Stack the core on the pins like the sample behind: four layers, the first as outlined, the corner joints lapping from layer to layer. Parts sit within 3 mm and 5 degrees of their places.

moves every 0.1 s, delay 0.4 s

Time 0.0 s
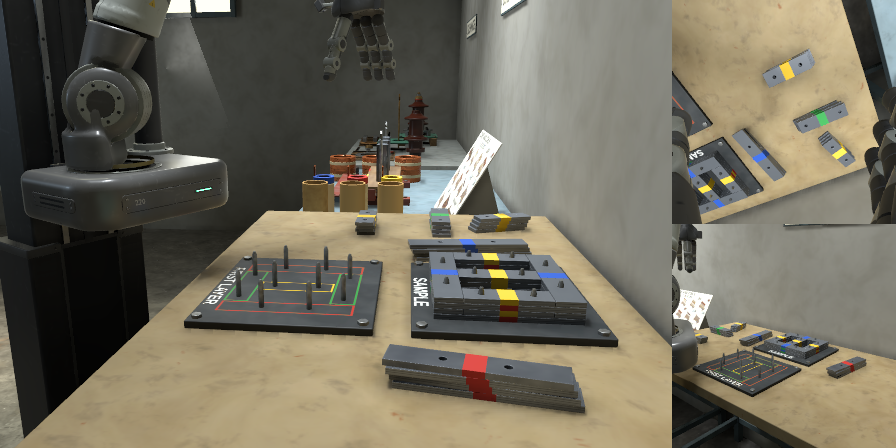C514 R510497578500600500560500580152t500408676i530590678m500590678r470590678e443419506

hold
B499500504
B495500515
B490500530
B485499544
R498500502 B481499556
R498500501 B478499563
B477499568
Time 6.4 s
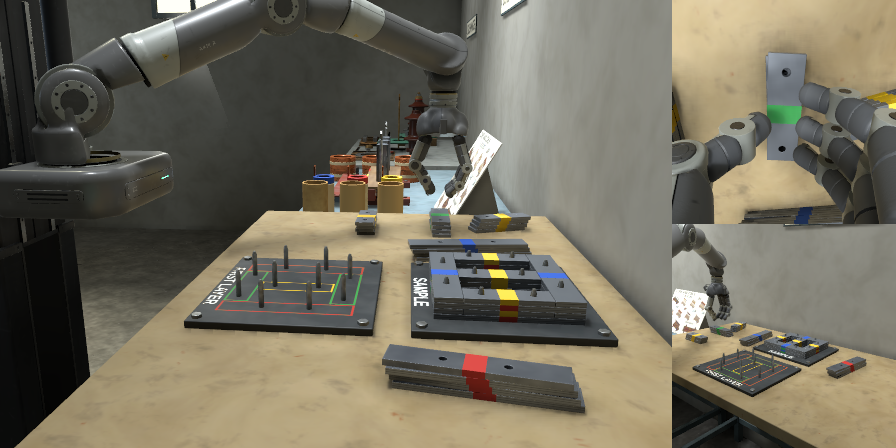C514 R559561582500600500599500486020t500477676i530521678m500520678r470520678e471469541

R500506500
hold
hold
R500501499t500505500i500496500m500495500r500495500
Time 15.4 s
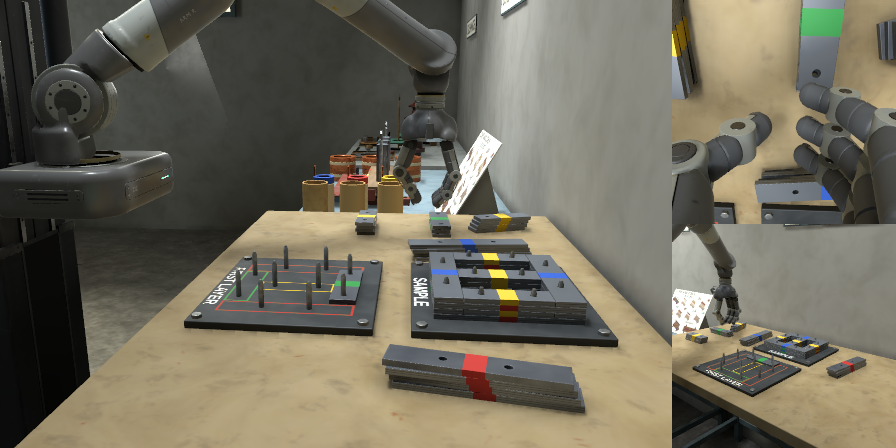C514 R550560563499600500599501487020t500477676i530521678m500521678r470521678e465453529

R508508514
R505511506
R502510502
R500506500
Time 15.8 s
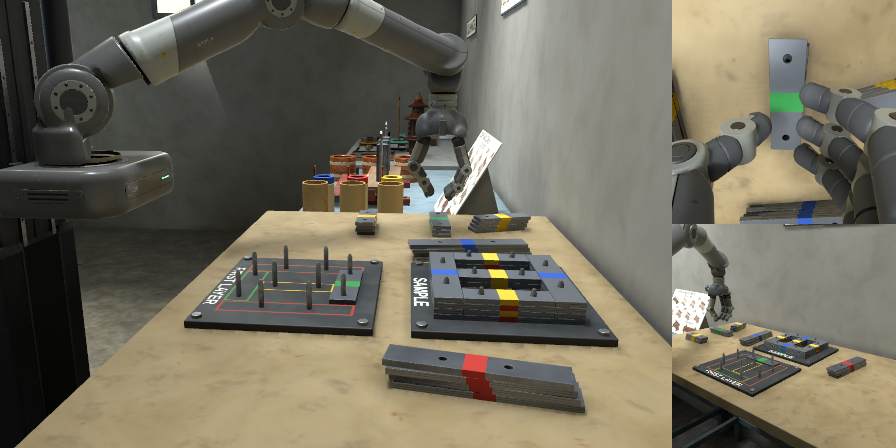C514 R558561580500600499599500486020t500477676i530521678m500521678r470521678e471467540

hold
hold
hold
R500503498
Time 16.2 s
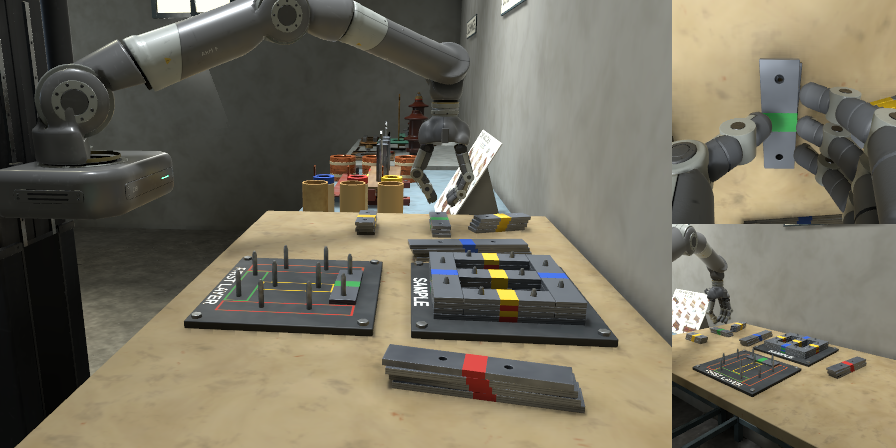C514 R559565582500600499599500486020t500477676i530521678m500521678r470521678e472471541

R500507495
R500513496
R500517498500499500500
R500516499
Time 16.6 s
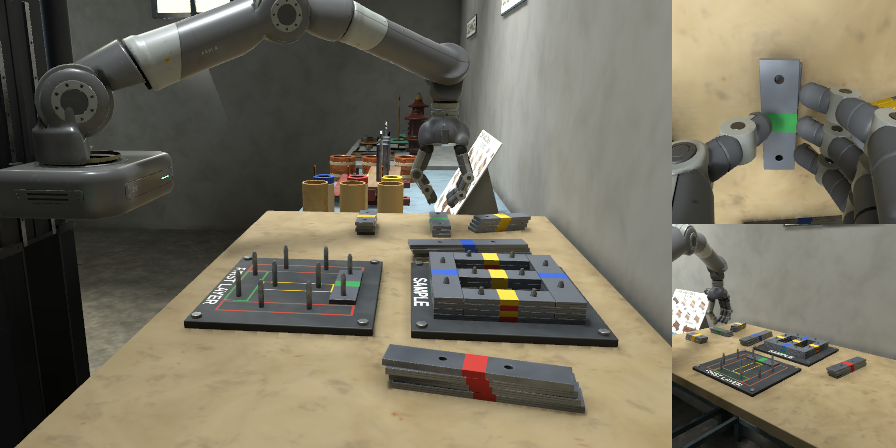C514 R559565582500600500599500486020t500477676i530521678m500521678r470521678e472471541

R500511500
R500504500
hold
Rt500499500
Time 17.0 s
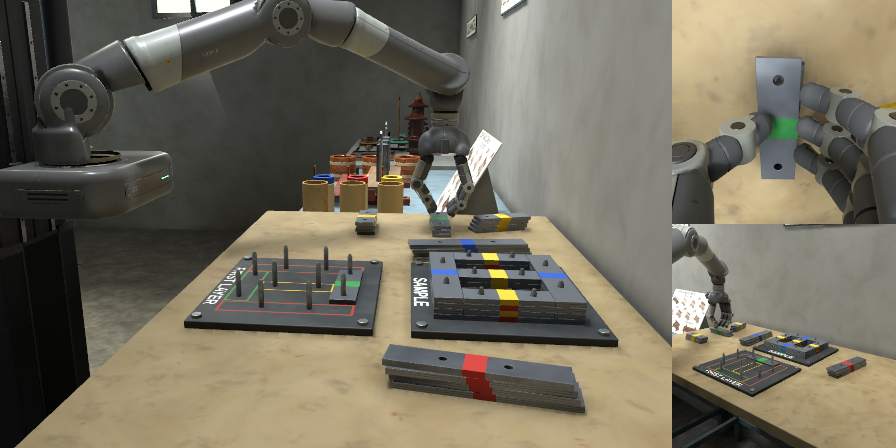C514 R559572580500600500599500487020t500477676i530521678m500521678r470521678e474473541

hold
Ri500496500m500496500r500496500
Rm500495500r500495500
Ri500495500m500495500r500495500
Ri500495500m500495500r500494500
Ri500495500m500494499
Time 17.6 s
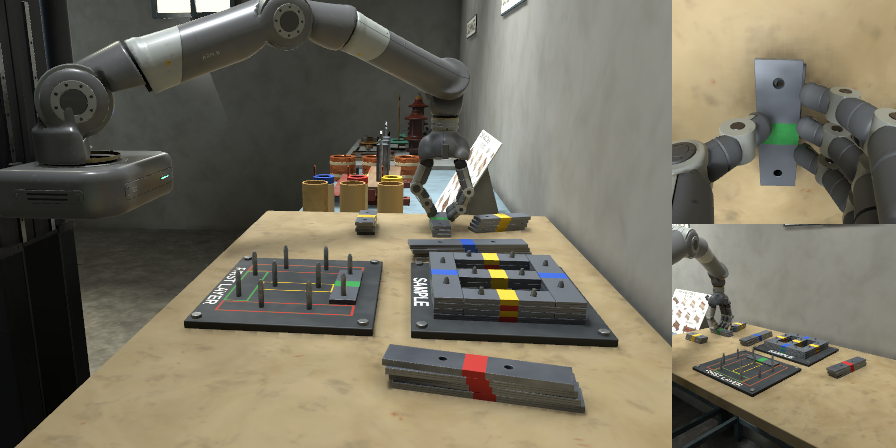C514 R559572580500600500599500487020t500477675i530521678m500520678r470520678e474474541

Ri500495500r500494499
Ri500495500m500499500r500493499
Ri500500499
Rt500505499i500498499m500497499r500497499
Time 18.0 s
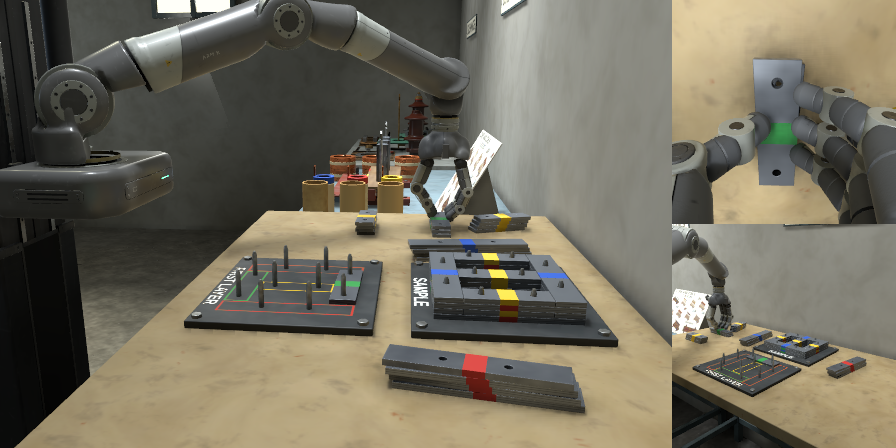C514 R560572580501600500599499487016t500476676i530514678m500515678r470516679e474474541

Rt500513495i500494497m500493497r500493496
Rt500520492i500490496m500490496r500489495
Rt500522491i500489496m500489496r500488495
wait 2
R499496500m500489495
R499488499
R498474498500502500500
R496466495500504500500
R490471489500509500500
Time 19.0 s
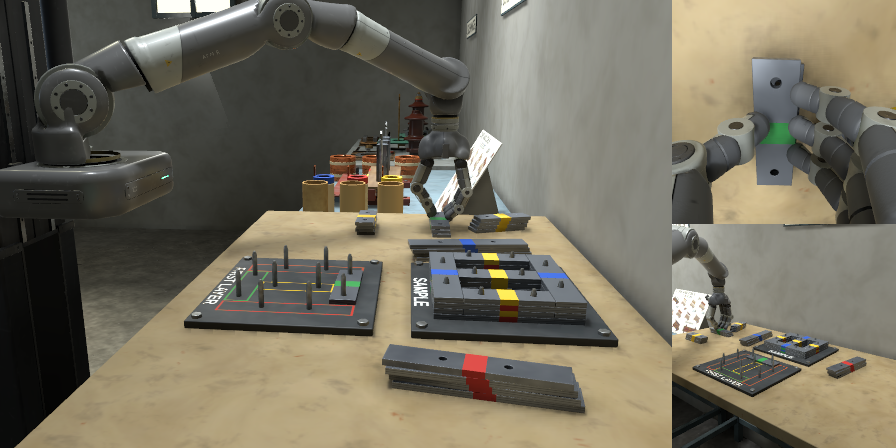C514 R559572580500600500599500487015t500475676i530514678m500514678r470514678e474473541

R483482481500515500500
R475491472500523501500
R469495465500529501500
R465498461500532500500
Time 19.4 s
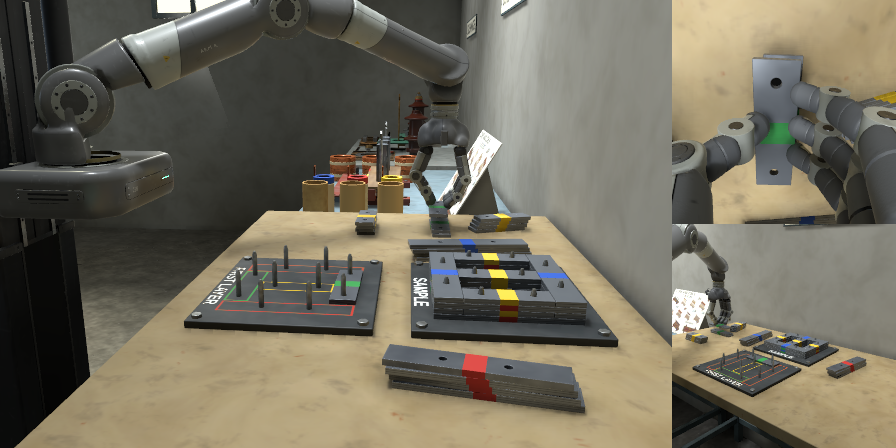C514 R558562579500600500598500482015t500475676i530514678m500514678r470514678e470464539

R464498459500533500500
R463498459500534501500e475469484
R464499459499534501500
R464499459499534501500
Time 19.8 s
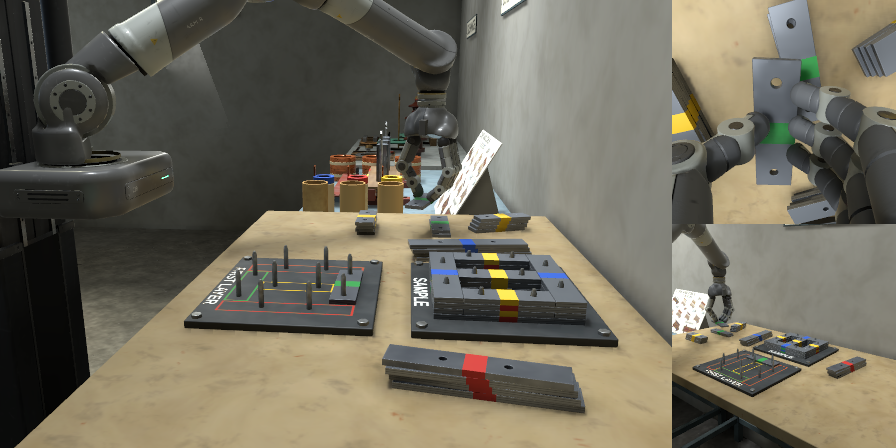C514 R546559566500600500585500447015t500475676i530514678m500514678r470514678e460447532

R463498460500533501500
R463498459500533501500
R464499459500534501500
R464499459500534502500
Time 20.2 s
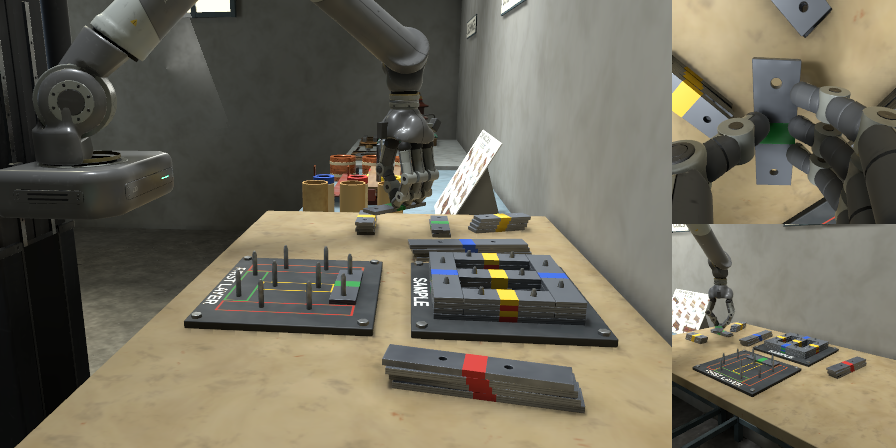C514 R530559548501600500547500412015t500475676i530514678m500514678r470514678e448433526

R464499459499533502500
R464499459499533501500
R464499460500533501500
R463498460500534501500
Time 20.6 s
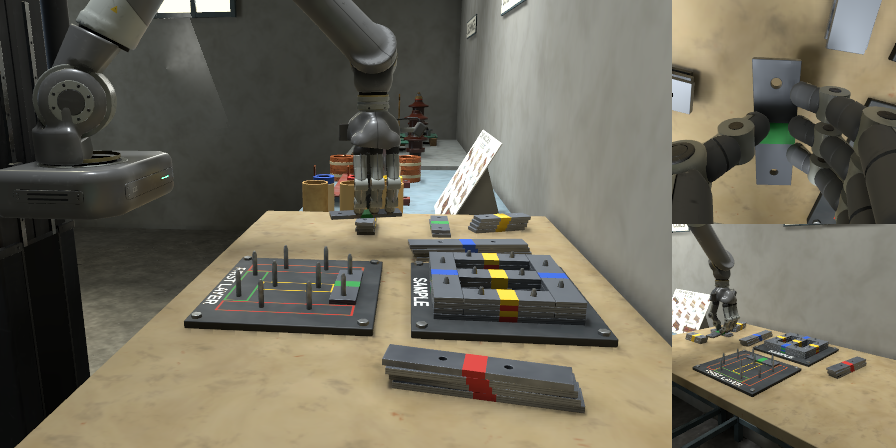C514 R513559530501600501496501400015t500475676i530514678m500514678r470514678e436425522

R464499459499534501500
R464499459499533501500
R464499459500533501500
R464499459500533501500
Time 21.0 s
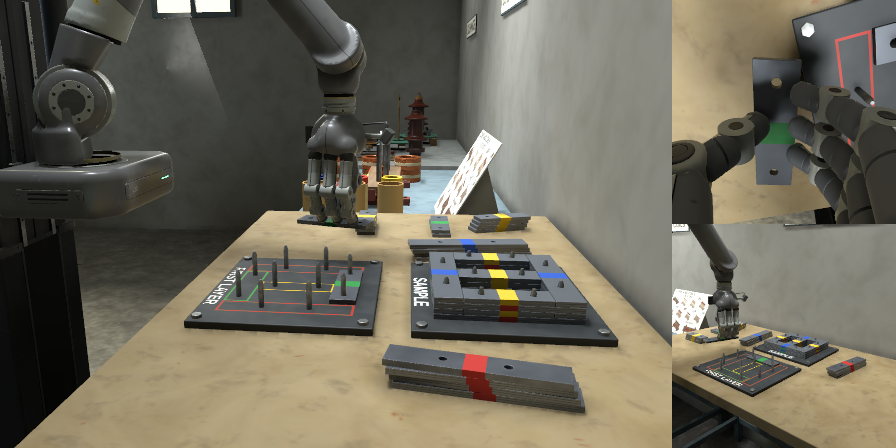C514 R496559512500600501446501416015t500475676i530514678m500514678r470514678e425419517

R464499460500533501500
R465499461499532501500
R468499464499530501500
R475499471500524500500
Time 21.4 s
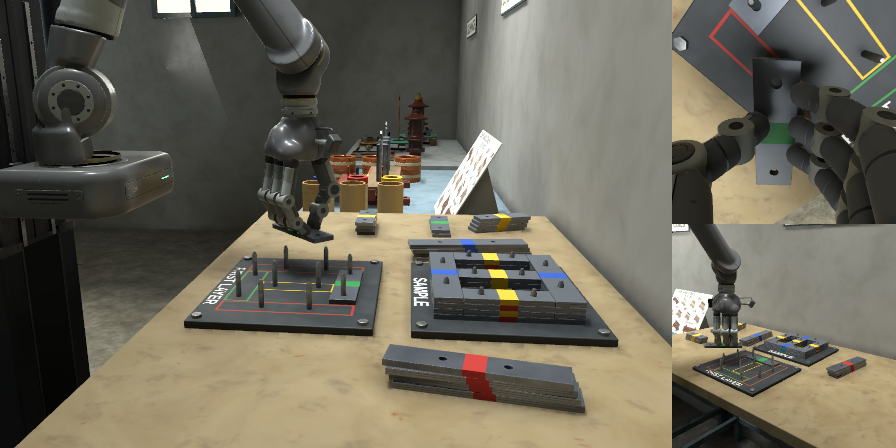C514 R480559494500600501411501454015t500475676i530514678m500514678r470514678e416416512

R481499479500517500500
R489502487499510501500
R496505494499504501500
R500504498
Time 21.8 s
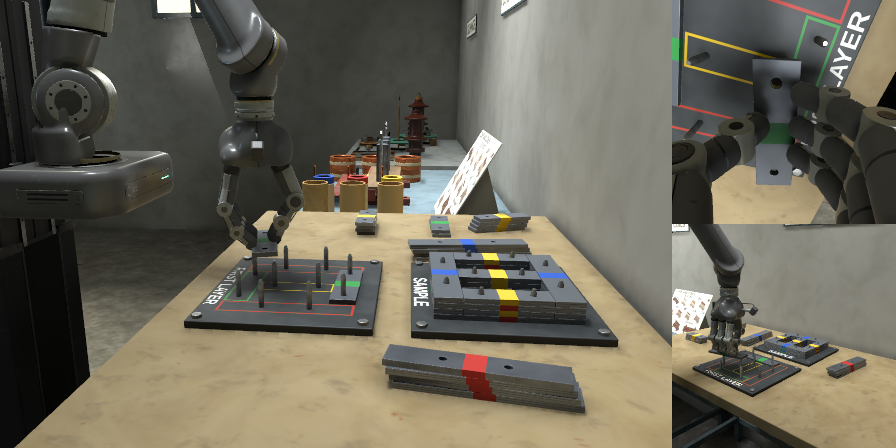C514 R465559478500600501400500500015t500475676i530514678m500514678r470514678e408414508

R500500500500500500500
hold
hold
R501501500500499500500
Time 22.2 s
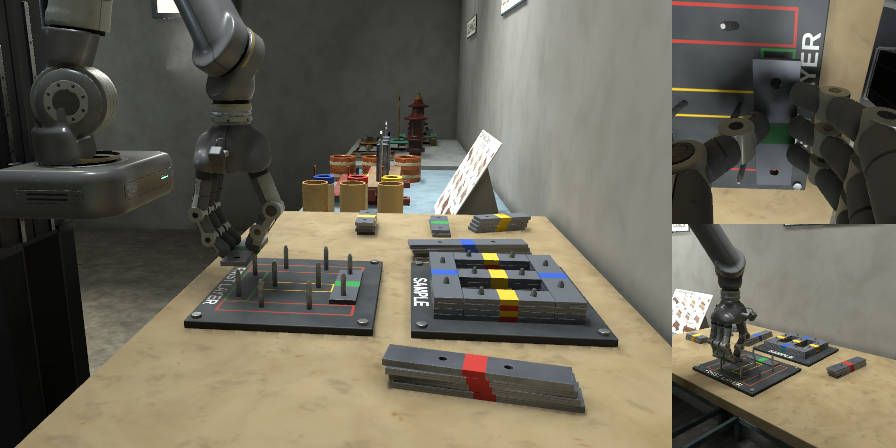C514 R461561473500600500401500514015t500475676i530514678m500514678r470514678e410414507

R501503500
R500505500
R499506500
R500508499
